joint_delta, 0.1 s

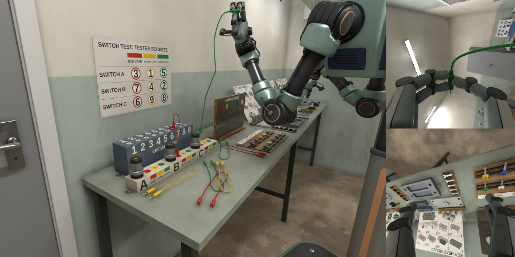R joints -3 11 138 1 -110 -92, 428 -293 223, 42 -15 -89, -6 98 -19, 126, tips 0 -75 146, 12 74 147, -12 74 147. L joints 15 6 129 -125 -89 27, 281 432 591, -48 76 44, -25 37 -90, 5, tips 0 12 130, 12 -10 131, -12 -10 131. Torso joints 822. Base. Camera -305 993 420, 79 -54 -28, -56 -83 1

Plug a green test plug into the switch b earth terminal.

R500501499501501501500 L489526501488504497495t500485489i500514491m500513492
